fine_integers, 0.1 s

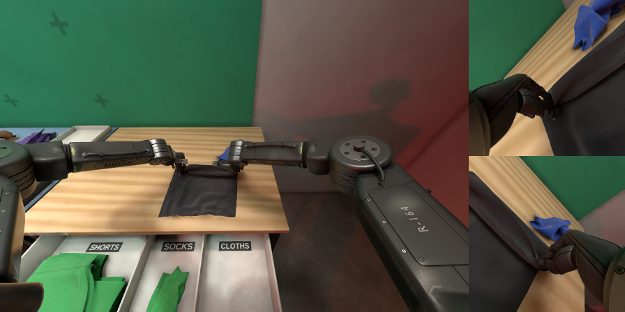R 615 52 198, 1 0 -100, 99 15 1, 0, tips 8 38 103, 17 36 103, 2 44 108, -10 38 103, -24 40 92. L 605 278 196, 0 0 -100, -100 -5 0, 0, tips 16 -42 103, 19 -49 107, 4 -32 101, -10 -38 102, -23 -40 92. Base. Head 5 40. Camera 139 9 684, 76 6 -65, 9 -100 0
61465,5211,19757,20477,23712,40,0,805,3751,10326,1726,3568,10309,152,4448,10823,-1027,3789,10255,-2362,3962,9199,60451,27838,19566,-22742,21672,-73,0,1567,-4210,10267,1950,-4865,10727,424,-3156,10120,-1030,-3779,10242,-2346,-3996,9183,0,0,0,856,6978

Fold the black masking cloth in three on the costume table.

60404,5133,18222,20619,23679,-81,0,1869,7287,7956,1387,1762,9137,498,2709,9847,-1025,3854,10248,-2314,4048,9197,59516,27720,18223,-22756,21676,-49,0,1908,-7354,7992,1445,-1770,9170,496,-2767,9861,-1029,-3773,10242,-2332,-4046,9178,-18,4,0,851,6978
